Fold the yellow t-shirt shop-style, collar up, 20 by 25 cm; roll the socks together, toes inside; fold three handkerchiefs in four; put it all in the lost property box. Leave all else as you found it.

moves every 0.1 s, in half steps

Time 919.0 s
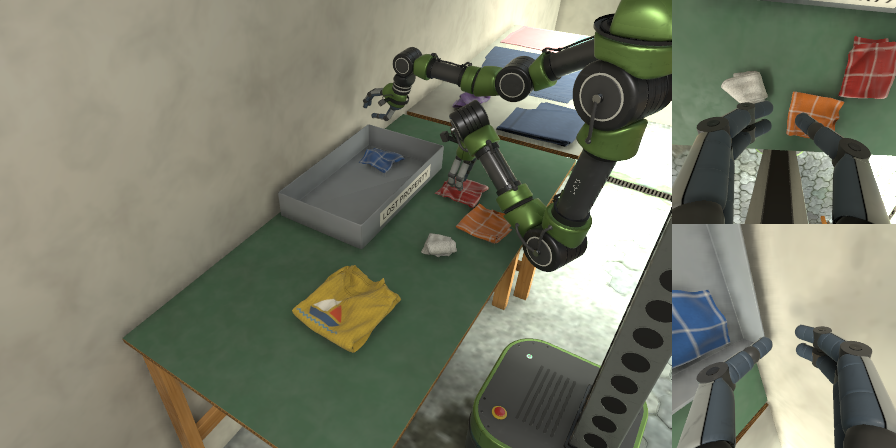C538 R520703664437561547451421537025t500478646i512521646m488521647e617649593 L575703551489599508560500580025t500521646i512480647m488479647e609689468

R502552498e496552501 L500554498e497556504
R504556498e496552502 L502558498e498556502
R504552498e496552502 L502554500e497556504
R504554498e496550502 L502556500e498556502
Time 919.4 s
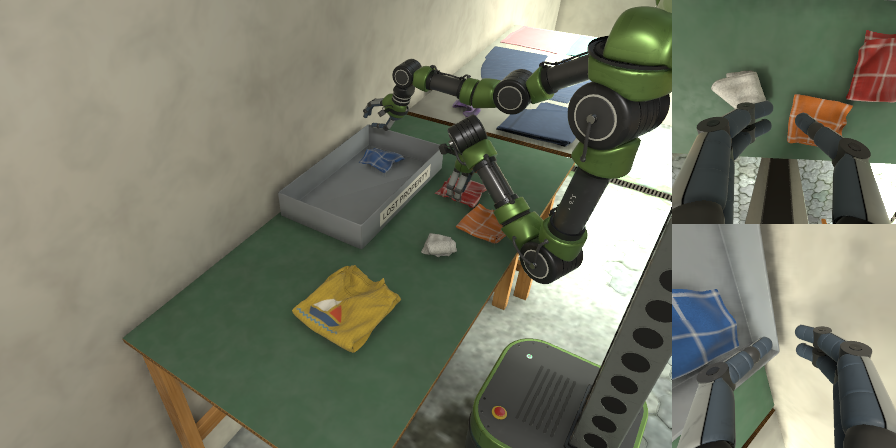C538 R520712663437561547451421537025t500478646i512521646m488521647e617658593 L575712551489599508560500580025t500521646i512480647m488479647e609699468

R502552498e496550502 L502554500e499554504
R502552498e496548502 L502554498e498554502
R502550498e496548502 L502552498e498554502
R502550498e496548502 L502550498e498554502
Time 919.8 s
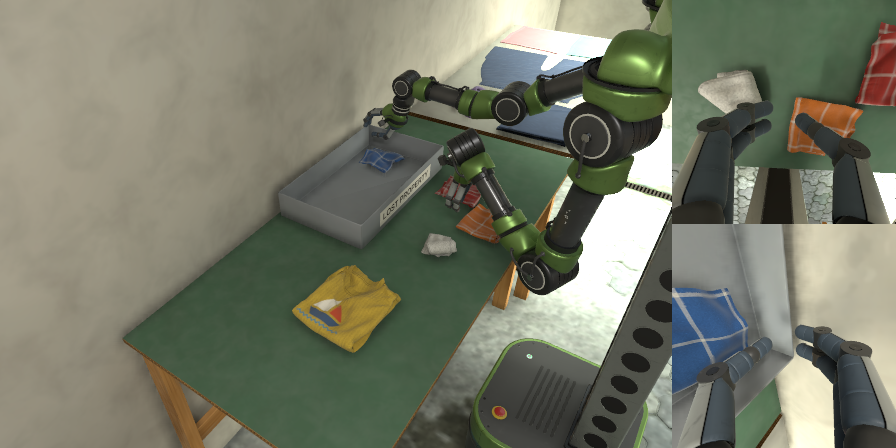C538 R520721664437561547451421537025t500478646i512521646m488521647e617667593 L575721551489599508560500580025t500521646i512480647m488479647e609708468

R502550498e496548502 L502550498e497554504
R502546498e496550501 L502546498e497554506
R502536500e496548501 L500538498e493552509
R502522500e498534500 L500526498e495536509
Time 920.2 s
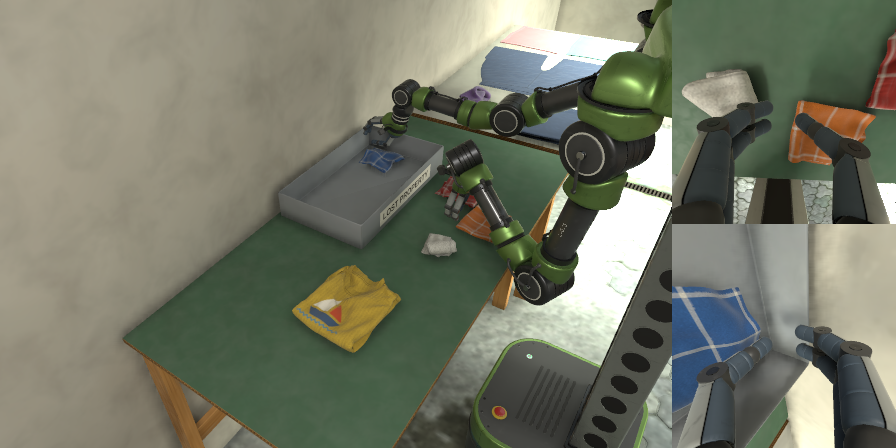C538 R520728664437561547451421537025t500478646i512521646m488521647e617676593 L575729551489599508560500580025t500521646i512480647m488479647e609716469

L500512500
hold
hold
hold
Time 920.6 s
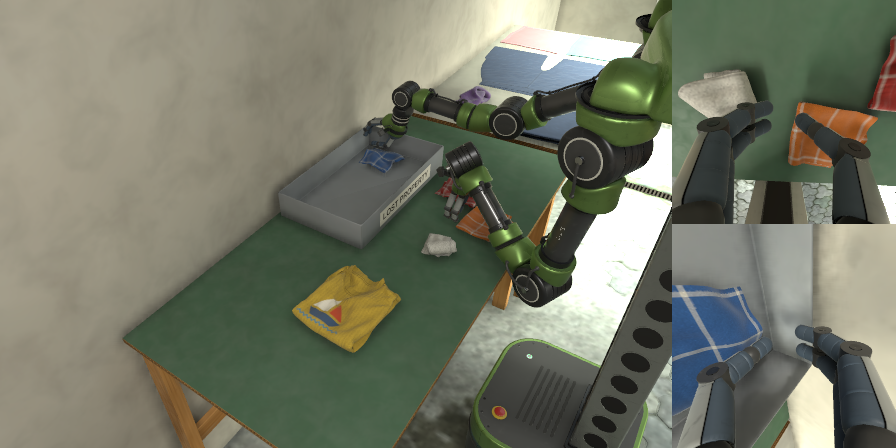C538 R520729664437561547451421537025t500478646i512521646m488521647e617678593 L574729551489599508559500580025t500521646i512480647m488479647e609719469

R502512498
R501522496502500500500 L502500498
R501532496
R501532496
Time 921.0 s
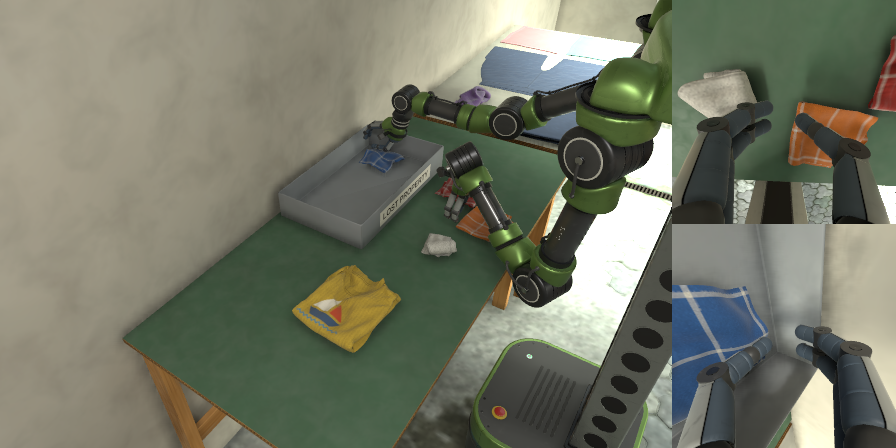C538 R520733664437561547451421537025t500478646i512521646m488521647e617678593 L575730551489599508560500580025t500521646i512480647m488479647e609719469

R502534498
R502532498
R502534498
R502532498
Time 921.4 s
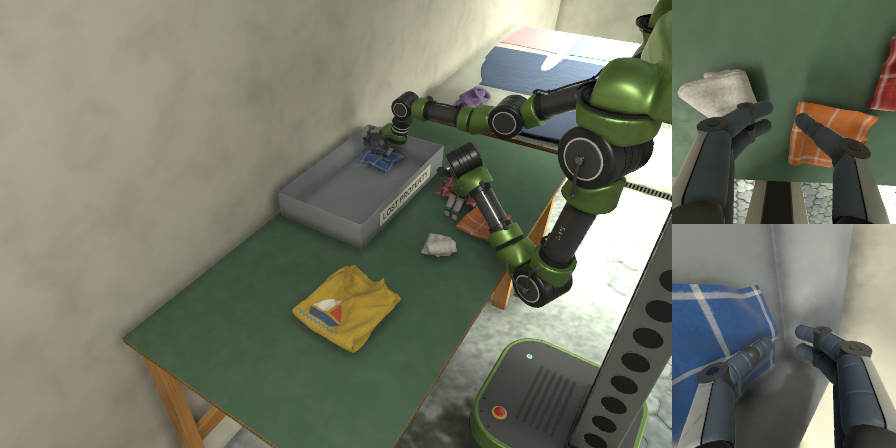C538 R520738663437561547451421537025t500478646i512521646m488521647e616677593 L575730551489599508560500580025t500521646i512480647m488479647e609719469

R502522498
R502510498500500498500
hold
hold
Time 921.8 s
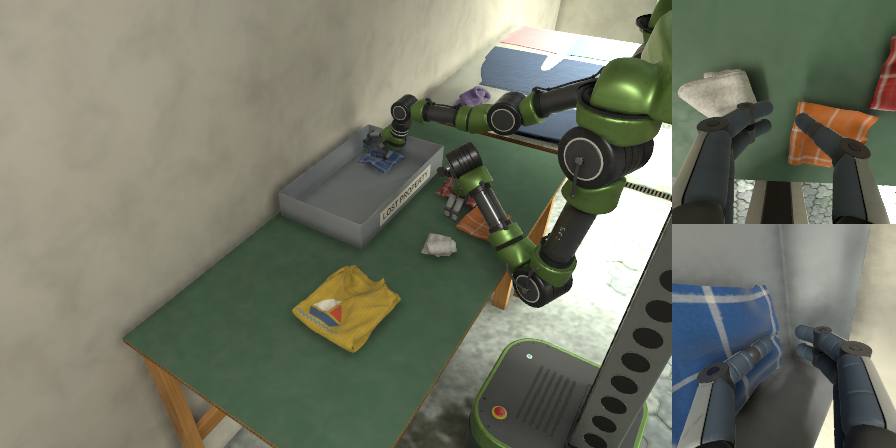C538 R519741664437562547450421537024t500479645i512521646m488521647e615675594 L575730551489599508560500580025t500521646i512480647m488479647e609719469

R504500498500500500500
hold
hold
R502498498t500499500
hold
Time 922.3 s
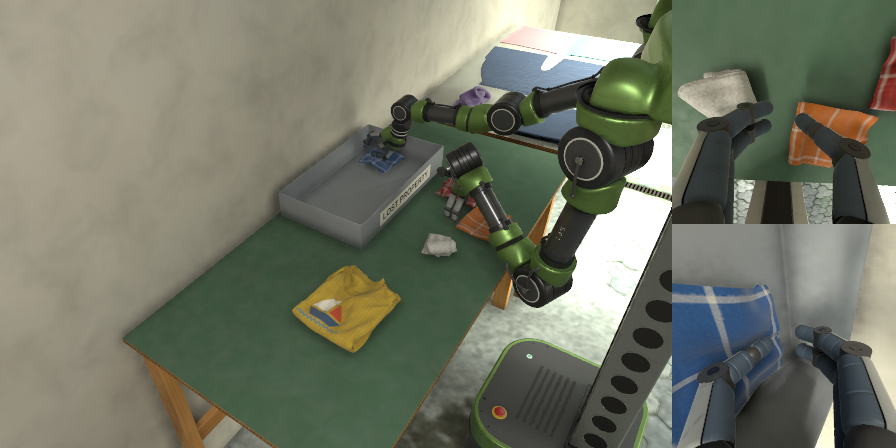C538 R519741664437562547450421537024t500479645i512521646m488521647e615675594 L575730551489599508560500580025t500521646i512480647m488479647e609719469

Rt500498501
hold
R503488496
R503472494
R503462492t500498500
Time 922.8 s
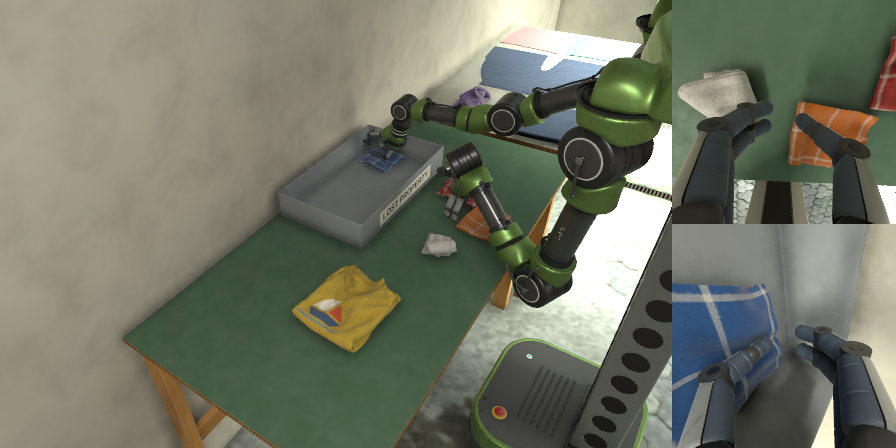C538 R520739663437562547450421537025t500478646i512521646m488521647e616676594 L575730551489599508560500580025t500521646i512480647m488479647e609719469

R500460488t500500499
R495466480
R490476467t500501500
R482486456
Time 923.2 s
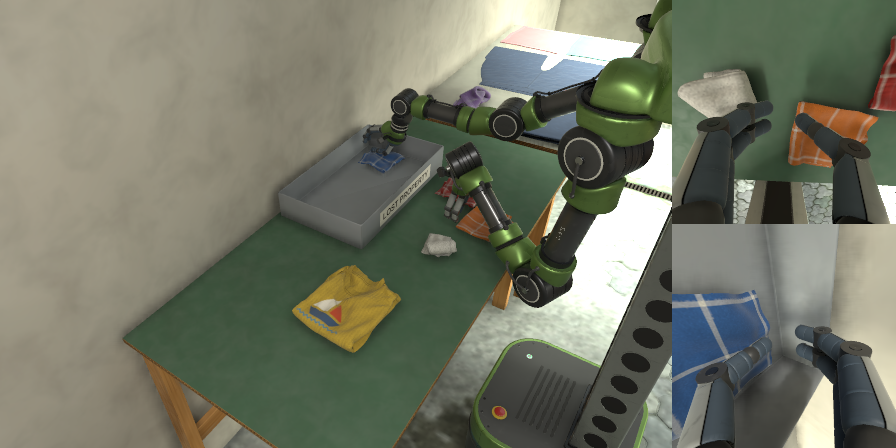C538 R519734661437562547450421537025t500478645i512521646m488521647e616679592 L575730551489599508560500580025t500521646i512480647m488479647e609719469

R479490450
R482496456
R488500469
R493510481
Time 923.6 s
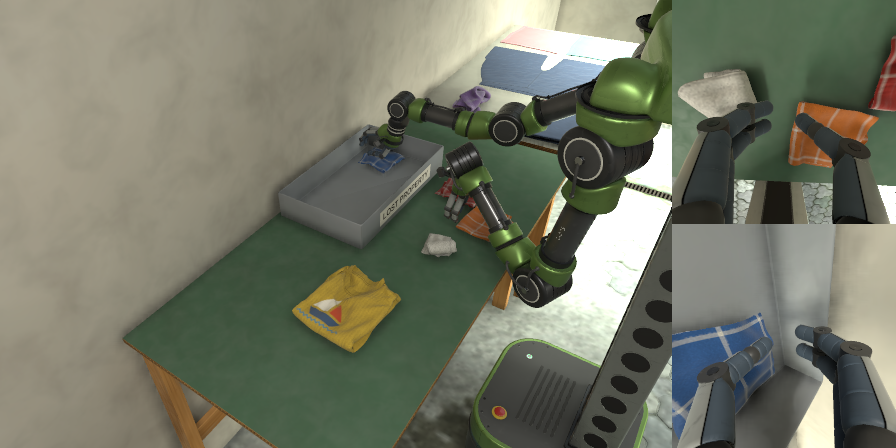C538 R515733654437562547450421537025t500478646i512521646m488521647e615680588 L575730551489599508560500580025t500521646i512480647m488479647e609719469

R499518490
R499528492
R501538494
R501534496
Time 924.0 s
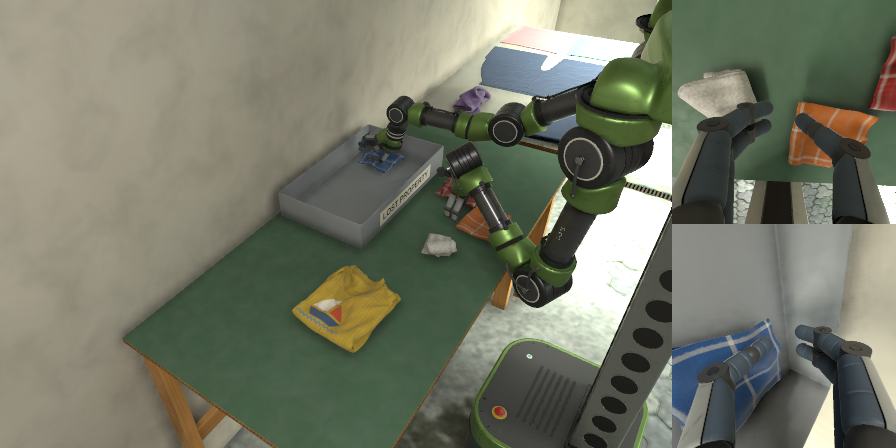C538 R515737653437562547450421537025t500478646i512521646m488521647e615680588 L575730551489599508560500580025t500521646i512480647m488479647e609719469

hold
R502508498
hold
hold
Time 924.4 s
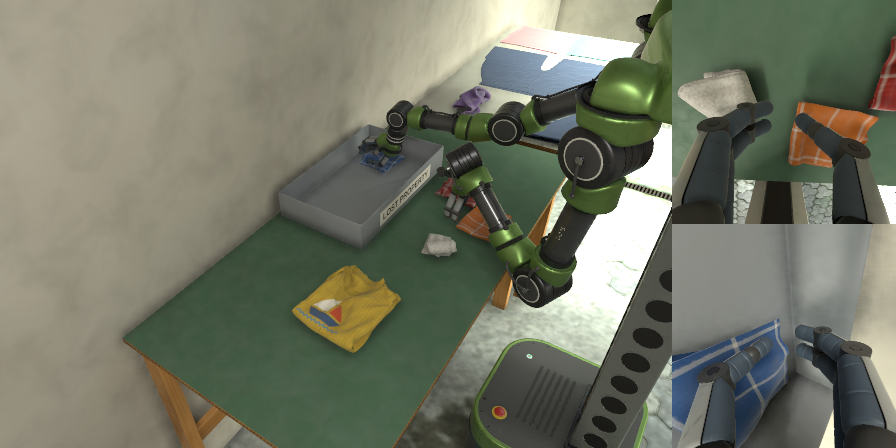C538 R515740652437562547450421537025t500479646i512521646m488521647e615679588 L575730551489599508560500580025t500521646i512480647m488479647e609719469

hold
hold
R504466498499502504500 L508504499500500498500
R506436497497504506500 L512508498498502496500
R510410497495506509500 L518512498
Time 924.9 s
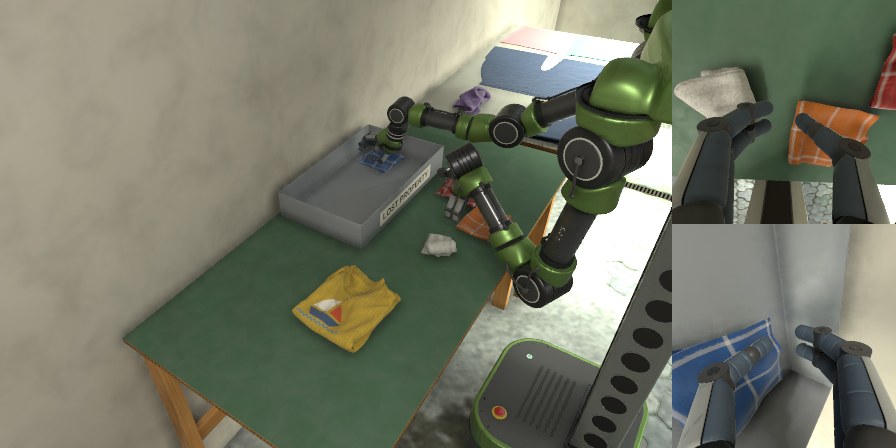C538 R515735652436561548452421538025t500479646i512521646m488521647e616681587 L575730551490599508560500580025t500521646i512480647m488479647e609719469

R516406496495508509500 L520512497496502497500
R520412495495508511500 L520512495497500494500
R522422495495508511500 L518510498497500494500
R524432495495506511500 L516510498497500494500
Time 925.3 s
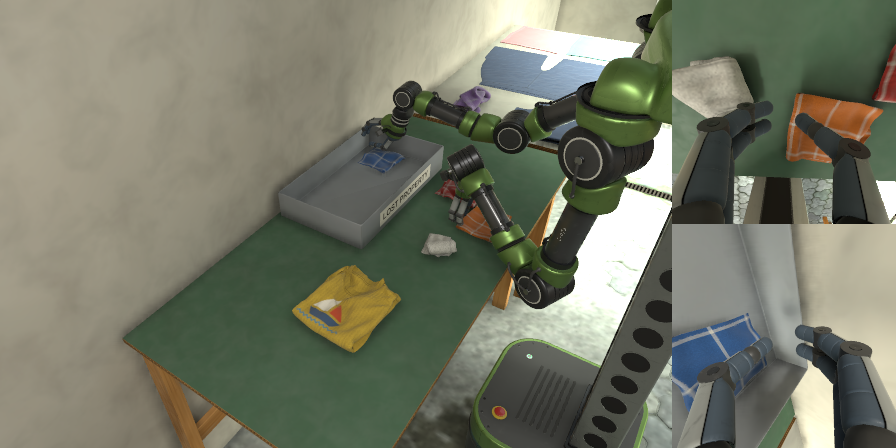C538 R518721652435559549459419542025t500479646i512521646m488521647e619685586 L578732551493600506560500580025t500521646i512480647m488479647e610719468

R526444497493508511500 L516510498495500495500
R534456498490512513500 L516512498
R542464501484516516500 L518510498498500496500
R557472507478518519500 L518510498
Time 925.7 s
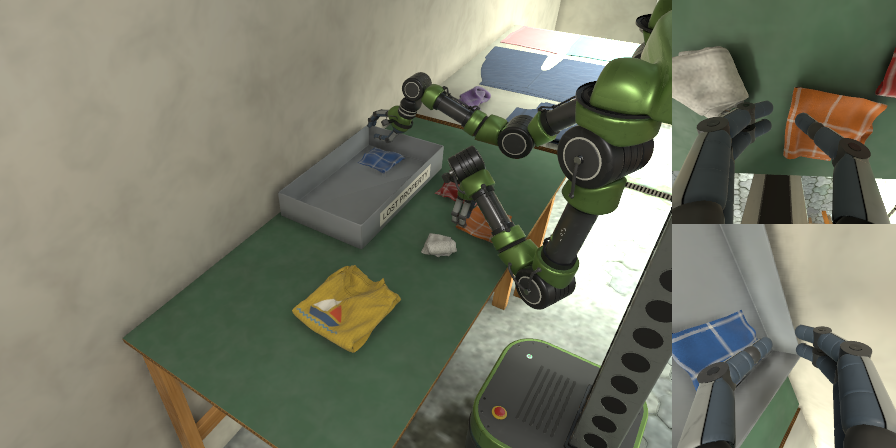C538 R523714652434557549468419550025t500479646i512521646m488521647e623689586 L581734551495600504560500580025t500521646i512480647m488479647e610719468

R572474513477520521500 L518510496498502498500
R587476519477520521500 L516510496498502498500
R598478524477522521500 L514510498
R606480527477522521500 L514510498498500496500
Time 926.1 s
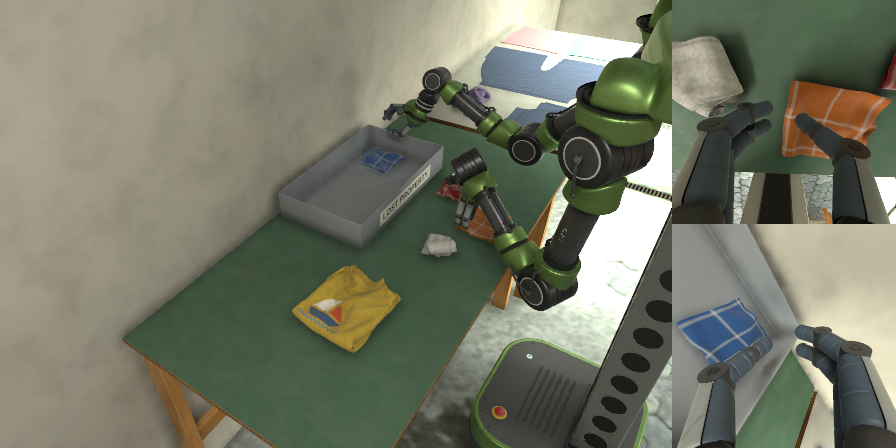C538 R537710655433556550484424563025t500479646i512521646m488521647e632696587 L583736550496600503561500579025t500521646i512480647m488479647e611719467

R613484528477522521500 L514510498
R617486529477520521500 L514510498
R617488529477520521500 L514508496500502498500
R614490527477520521500 L512508496500502498500
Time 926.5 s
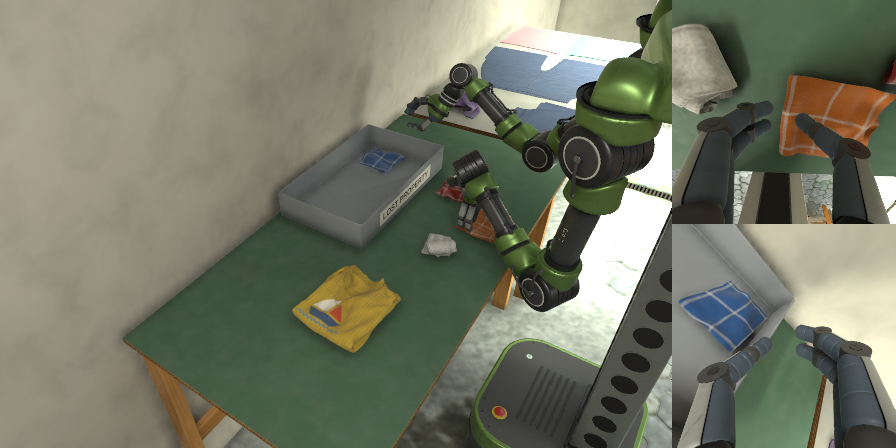C538 R556708660433554550501432574025t500479646i512521646m488521647e644703587 L585738550497600502561500579025t500521646i512480647m488479647e612719466

R612492524477522521500 L512508496
R606496521475522521500 L510508497498500498500
R603500519472522520500 L510508497
R599504517472522520500 L507506495498502498500
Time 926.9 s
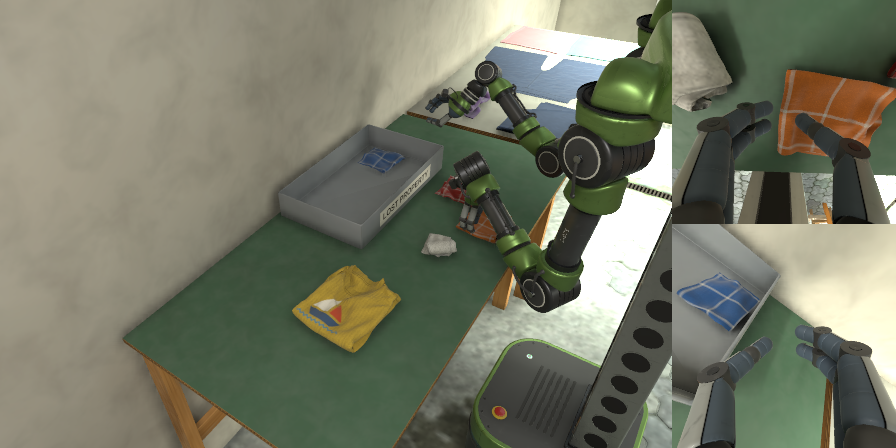C538 R573708663433554551518445582025t500479646i512521646m488521647e655708585 L587739550498600501561500579025t500521646i512480647m488479647e612719465

R599506515472522518500 L507506495
R599510515472522518500 L507506495
R601512513470522518500 L507506495
R601516515470524518500 L508506497
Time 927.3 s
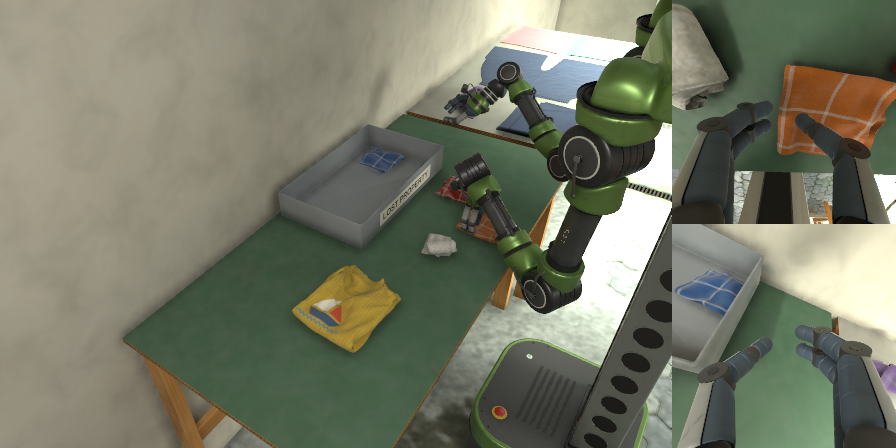C538 R589710666433555550533461586025t500479646i512521646m488521647e663711583 L588740549499600500562500578025t500521646i512480647m488479647e612719464

R601520513470524518500 L506506497
R603524513472524518500 L506506497500502498500
R602526511472522518500 L505506495
R602530511472522518500 L505506495
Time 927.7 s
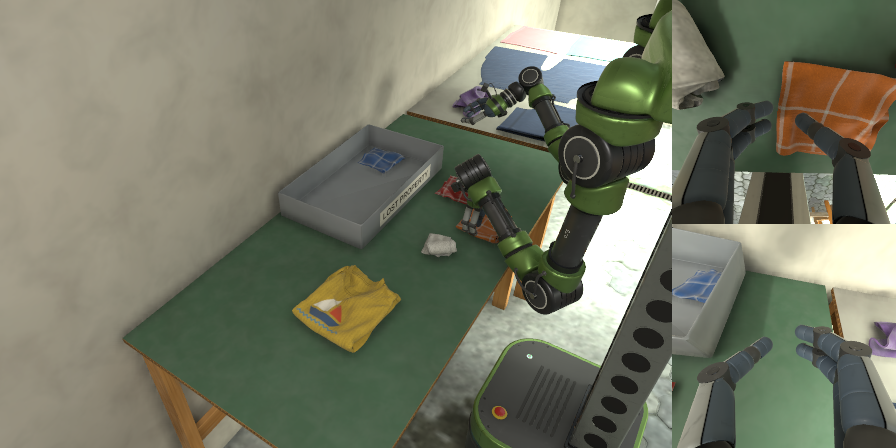C538 R606714668434556550547480586025t500479646i512521646m488521647e671713580 L589742549500600500563500578025t500521646i512480647m488479647e613719464

R596528510472522518500
R569522507479516513500 L503504496
R539510503
hold
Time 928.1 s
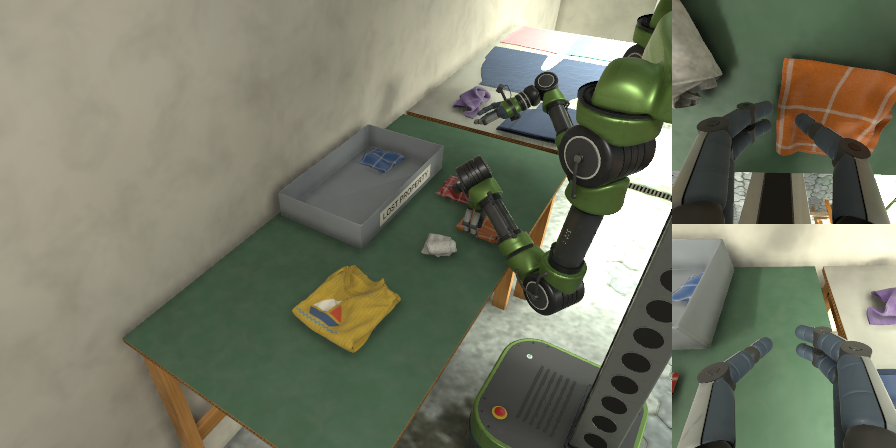C538 R616717670434557549555492583025t500479646i512521646m488521647e676715577 L590742549500600500563500578025t500521646i512480647m488479647e613719463

hold
L500498498
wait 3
R499498496 L499498496
hold
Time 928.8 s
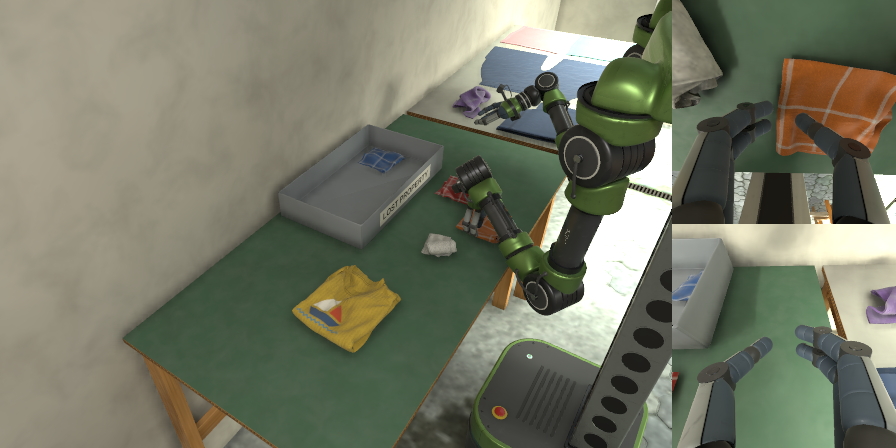C538 R616718669434557549555492583025t500479646i512521646m488521647e676715577 L589742549500600500563500578025t500521646i512480647m488479647e613719463

hold
R500498498 L501504496
L501512496
L501518496
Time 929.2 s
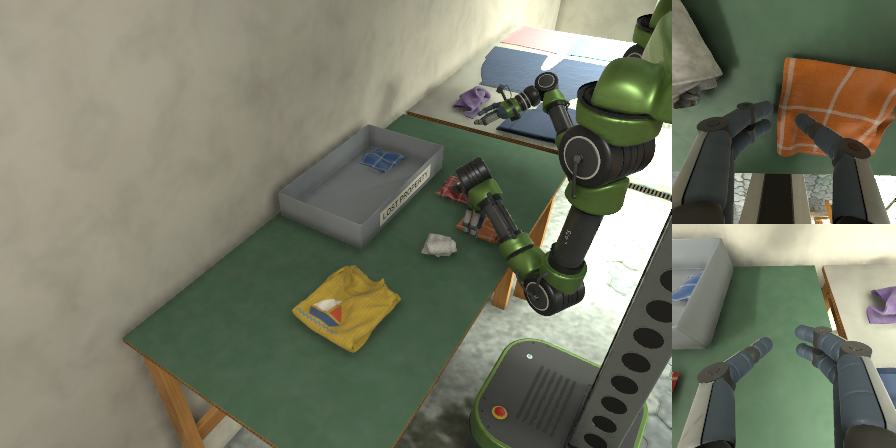C538 R616718669434557549555492583025t500479646i512521646m488521647e676715577 L590743549500600500563500578025t500521646i512480647m488479647e613719463

L501520496
L501520496
L501518494
L501512496
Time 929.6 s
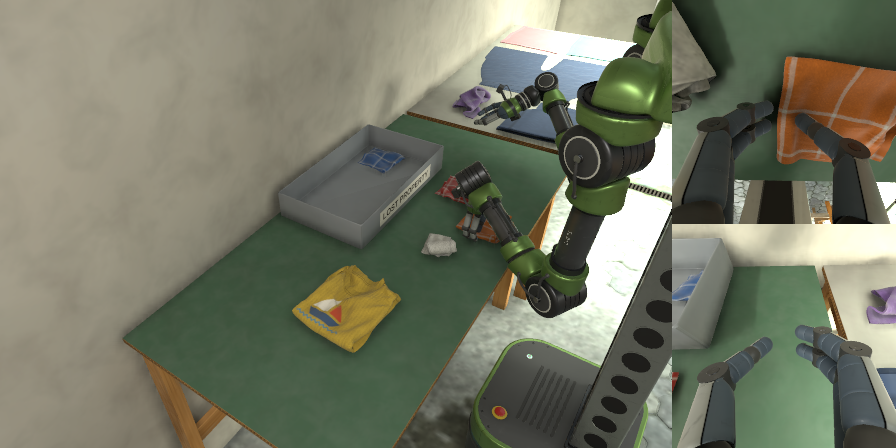C538 R616718669434557549555492583025t500479646i512521646m488521647e676715577 L590746548500600500563500578025t500521645i512480647m488479647e614719461

hold
Lt500501500
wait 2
Lt500497501i500505500m500506500
hold
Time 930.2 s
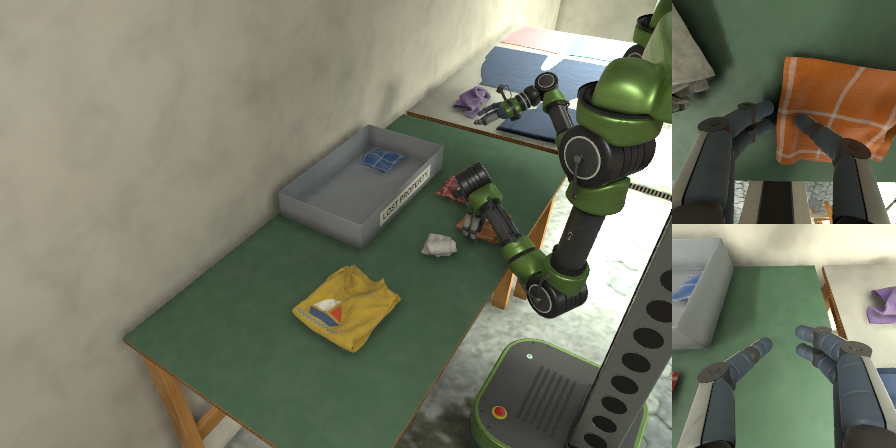C538 R616718669434557549555492583025t500479646i512521646m488521647e676715577 L590746548500600501563499578022t500520645i512482647m488481647e614719461

Lt500496501i500505500
Lt500495500i500505500m500506500
Lt500495500i500505500m500506500
Lt500495500i500505500m500506500
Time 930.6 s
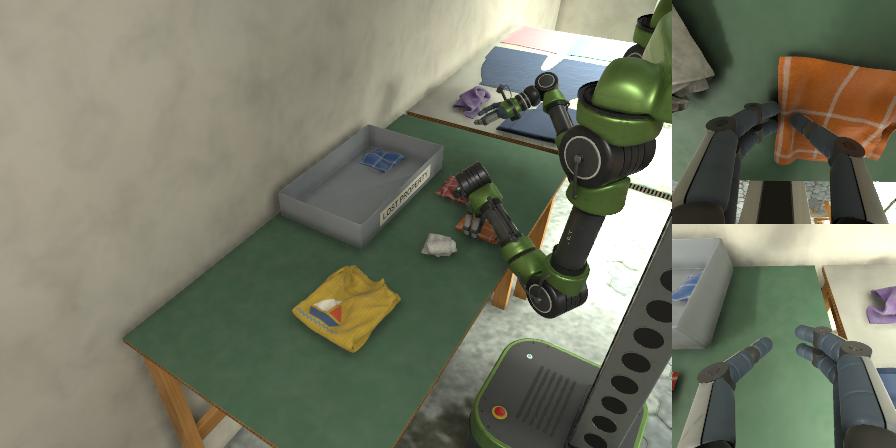C538 R616718670434557549556492583025t500479646i512521646m488521647e676715577 L590746548500600501563499578011t500515645i512487647m488488647e614720461

Lt500501500i500505500m500506500
Li500505500m500506500
Li500505500m500506500
L499506496t500501501i500506500m500506500
